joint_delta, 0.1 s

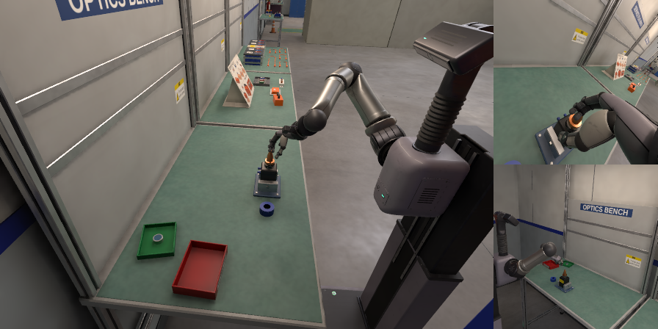R joints 148 45 47 129 82 85 -33, 456 -159 211, 35 15 -93, 39 -92 0, 32, tips 13 17 105, 20 62 105, 5 61 105, -8 33 55. Torso joints 784. Base. Camera 525 667 710, 3 -83 -56, -100 -5 3

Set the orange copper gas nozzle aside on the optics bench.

R549581441532454550568501t500500500i499500500m500500500r500501501
